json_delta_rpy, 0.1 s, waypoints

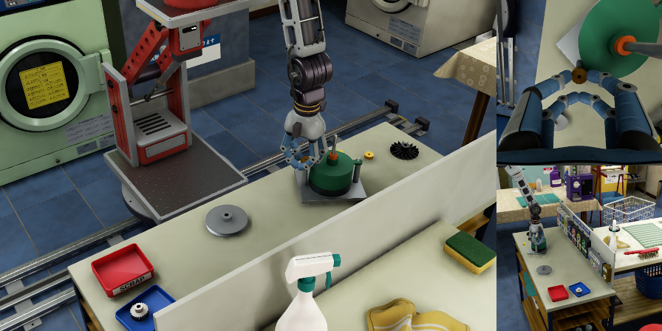R 751 -40 98, 0 0 -100, 93 37 0, 19, tips 19 -17 147, 18 18 146, -18 5 142, -18 -7 143. Base. Camera 1536 -772 911, -64 46 -61, 58 81 0

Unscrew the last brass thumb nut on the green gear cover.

{"arm": {"position": {"x": 7.9, "y": 4.2, "z": 0.0}, "rotation": {"roll": 0.0, "pitch": 0.0, "yaw": 30.5}, "grip": 0.04, "thumb": {"thumb_x": -1.0, "thumb_y": 12.0, "thumb_z": -5.0}, "index": {"index_x": 0.0, "index_y": -15.0, "index_z": -6.0}, "middle": {"middle_x": 0.0, "middle_y": -6.0, "middle_z": -3.0}, "ring": {"ring_x": 0.0, "ring_y": 6.0, "ring_z": -3.0}}}
